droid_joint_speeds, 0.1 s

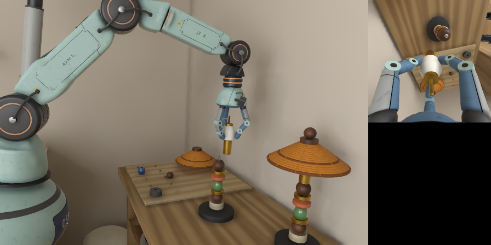R joints -3 30 74 0 69 -146, 569 34 1066, -1 0 -100, -86 52 1, 36, tips 0 -25 146, 24 14 146, -22 13 146. Torso joints 286. Base. Camera 256 -797 1265, 19 96 -19, 98 -19 3

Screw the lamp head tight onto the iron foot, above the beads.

[0.03, -0.12, 0.01, 0.00, 0.12, -0.64, 0.85, 0.000, 0.000, 0.000, 0.000, 0.000, 0.000, 0.000, 0.000, 0.000, 0.000, 0.000, 0.000, 0.00]
